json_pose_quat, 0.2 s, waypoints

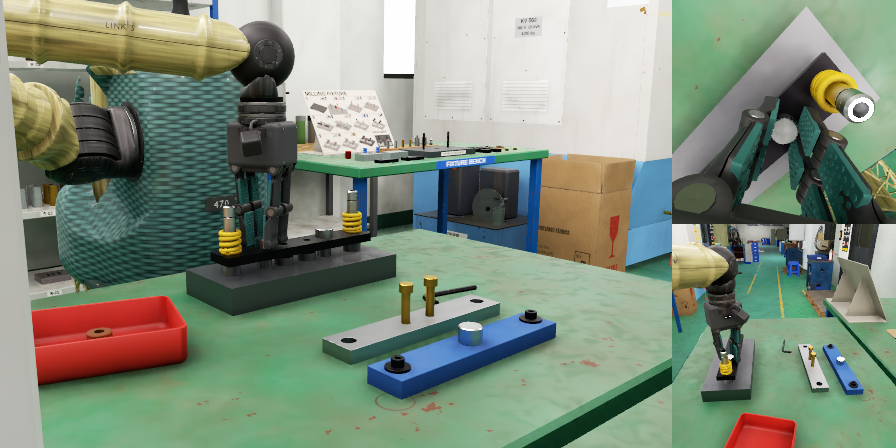R 586 -124 935, 0 -1 -100, -84 -54 0, 21. Base. Camera 1379 -571 1125, -80 57 -19, 58 81 0
{"arm": {"position": [0.586, -0.124, 0.935], "rotation": [0.002, 0.877, -0.481, 0.001], "gripper": 0.021}, "base": [0.000, 0.000, 0.000]}

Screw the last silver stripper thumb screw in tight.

{"arm": {"position": [0.586, -0.123, 0.935], "rotation": [0.003, 0.743, -0.669, 0.000], "gripper": 0.000}}
